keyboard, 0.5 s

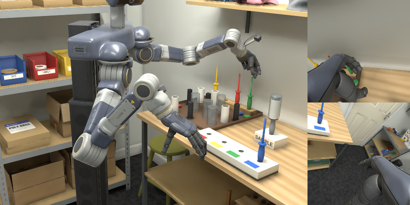R 95 514 977, 0 100 0, 98 0 -19, 96, tips 15 -12 123, 21 106 124, 4 106 125, -13 107 122, -28 104 102. L 500 449 1657, 37 91 -19, -46 1 -89, 44, tips 15 -17 125, 24 -76 125, 6 -77 126, -10 -41 66, -22 -39 59. Base. Camera 731, 0 34 94, 100 -1 0

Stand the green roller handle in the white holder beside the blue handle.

L> d21 f1 w115 q6
